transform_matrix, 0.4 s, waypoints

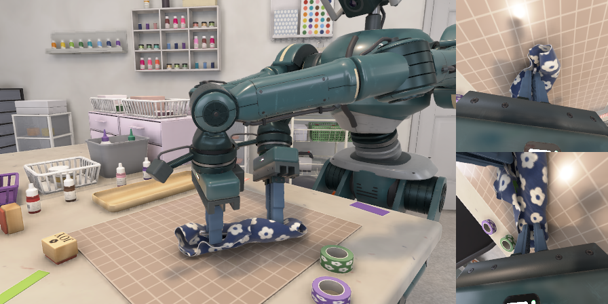R 473 41 38, 32 30 -90, -40 -82 -41, 9. L 590 7 37, -10 -12 -99, -42 -90 15, 5. Base. Camera 889 360 271, -67 -71 -21, -73 68 -1
right matrix: 0.859 -0.401 0.318 0.473 -0.492 -0.817 0.301 0.041 0.139 -0.415 -0.899 0.038; gripper: 0.009
left matrix: 0.904 -0.417 -0.100 0.590 -0.427 -0.896 -0.123 0.007 -0.038 0.153 -0.987 0.037; gripper: 0.005
base: 0.000 0.000 0.000

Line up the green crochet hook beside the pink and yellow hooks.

right matrix: 0.860 -0.401 0.316 0.473 -0.492 -0.818 0.300 0.040 0.138 -0.413 -0.900 0.037; gripper: 0.010
left matrix: 0.906 -0.424 -0.013 0.600 -0.421 -0.895 -0.146 0.003 0.050 0.138 -0.989 0.043; gripper: 0.000
